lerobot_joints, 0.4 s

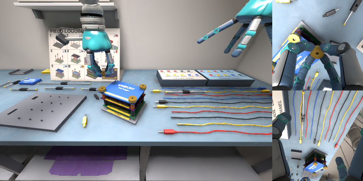R joints 76 70 -67 98 -78 85 78, 472 -300 205, -2 15 -99, -82 56 10, 116, tips 0 -65 123, 96 0 109, 0 65 123, -96 0 109. L joints 99 39 -100 92 -76 68 130, 472 119 134, 0 1 -100, 46 89 1, 18, tips 0 15 122, 16 0 122, 0 -16 122, -15 0 122. Torso joints 503. Base. Head 0 34. Camera 165 0 265, 82 0 -57, 0 -100 0
{"right_j1.pos": 75.9, "right_j2.pos": 70.0, "right_j3.pos": -67.2, "right_j4.pos": 97.9, "right_j5.pos": -77.7, "right_j6.pos": 84.9, "right_j7.pos": 78.2, "right_grip.pos": 92, "right_thumb_x.pos": 0.0, "right_thumb_y.pos": -64.6, "right_thumb_z.pos": 123.4, "right_index_x.pos": 96.0, "right_index_y.pos": 0.0, "right_index_z.pos": 108.6, "right_middle_x.pos": 0.0, "right_middle_y.pos": 64.7, "right_middle_z.pos": 123.0, "right_ring_x.pos": -96.0, "right_ring_y.pos": 0.0, "right_ring_z.pos": 108.5, "left_j1.pos": 98.6, "left_j2.pos": 39.4, "left_j3.pos": -100.1, "left_j4.pos": 91.8, "left_j5.pos": -76.3, "left_j6.pos": 67.6, "left_j7.pos": 129.8, "left_grip.pos": 14, "left_thumb_x.pos": 0.0, "left_thumb_y.pos": 15.4, "left_thumb_z.pos": 122.1, "left_index_x.pos": 16.4, "left_index_y.pos": 0.0, "left_index_z.pos": 122.1, "left_middle_x.pos": 0.0, "left_middle_y.pos": -15.6, "left_middle_z.pos": 122.1, "left_ring_x.pos": -14.8, "left_ring_y.pos": 0.0, "left_ring_z.pos": 121.8, "t1.pos": 503.0, "forward.pos": 0.0, "left.pos": 0.0, "turn_left.pos": 0.0, "pan.pos": 0.1, "tilt.pos": 34.4}

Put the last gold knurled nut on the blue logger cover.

{"right_j1.pos": 75.9, "right_j2.pos": 70.0, "right_j3.pos": -67.2, "right_j4.pos": 97.9, "right_j5.pos": -77.7, "right_j6.pos": 84.9, "right_j7.pos": 78.2, "right_grip.pos": 92, "right_thumb_x.pos": 0.0, "right_thumb_y.pos": -64.6, "right_thumb_z.pos": 123.4, "right_index_x.pos": 96.1, "right_index_y.pos": 0.0, "right_index_z.pos": 108.5, "right_middle_x.pos": 0.0, "right_middle_y.pos": 64.4, "right_middle_z.pos": 122.9, "right_ring_x.pos": -96.1, "right_ring_y.pos": 0.0, "right_ring_z.pos": 108.5, "left_j1.pos": 99.1, "left_j2.pos": 30.2, "left_j3.pos": -100.9, "left_j4.pos": 80.0, "left_j5.pos": -73.2, "left_j6.pos": 67.4, "left_j7.pos": 156.9, "left_grip.pos": 2, "left_thumb_x.pos": 0.0, "left_thumb_y.pos": 3.6, "left_thumb_z.pos": 115.6, "left_index_x.pos": -0.4, "left_index_y.pos": 0.0, "left_index_z.pos": 113.3, "left_middle_x.pos": 0.0, "left_middle_y.pos": 2.3, "left_middle_z.pos": 112.2, "left_ring_x.pos": 1.0, "left_ring_y.pos": 0.0, "left_ring_z.pos": 113.0, "t1.pos": 503.0, "forward.pos": 0.0, "left.pos": 0.0, "turn_left.pos": 0.0, "pan.pos": 0.2, "tilt.pos": 34.4}
